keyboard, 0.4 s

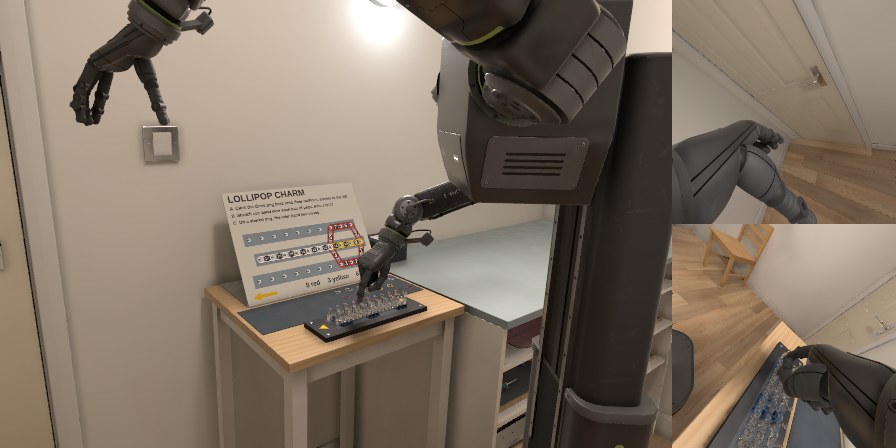R 94 393 986, -1 100 2, -83 1 -56, 0, tips 28 66 79, 24 92 102, 5 33 54, -8 32 50, -18 31 46. L -281 5 636, 0 100 0, 100 0 -8, 81, tips 13 10 103, 18 -89 104, 3 -89 105, -11 -90 102, -24 -88 86. Base. Camera 466, 0 23 97, 100 -1 0

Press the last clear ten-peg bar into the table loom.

R> d51 r2 w25 i10 q1 j1 ring 0 0 -1
